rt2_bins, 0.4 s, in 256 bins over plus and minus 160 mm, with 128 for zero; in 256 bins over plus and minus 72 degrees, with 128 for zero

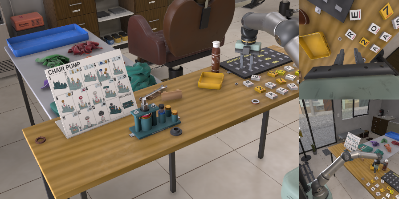R 681 -164 119, 0 0 -100, -82 -57 0, 31. Base. Camera -426 975 861, 76 -41 -51, -51 -86 -6

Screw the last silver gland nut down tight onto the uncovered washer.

0 137 129 117 128 128 157 183 128 128 128
